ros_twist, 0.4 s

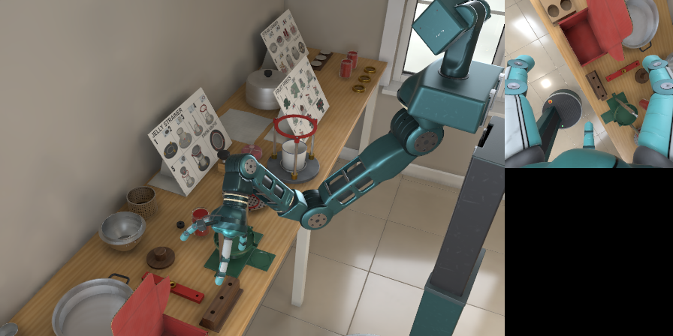R 411 427 1180, 22 29 -93, 67 -74 -7, 148, tips 0 -93 148, 80 46 148, -80 46 148. Base. Camera -146 1121 2144, 43 -67 -61, -84 -54 0

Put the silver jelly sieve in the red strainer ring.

twist: {linear: {x: 0.000, y: 0.000, z: 0.000}, angular: {x: 0.00, y: 0.00, z: 0.00}}
gripper: {position: 0.148}
thumb: {thumb_x: 0.000, thumb_y: 0.000, thumb_z: 0.000}
index: {index_x: 0.000, index_y: 0.000, index_z: 0.000}
middle: {middle_x: 0.000, middle_y: 0.000, middle_z: 0.000}
cmd_vel: {linear: {x: 0.312, y: 0.005}, angular: {z: 0.081}}
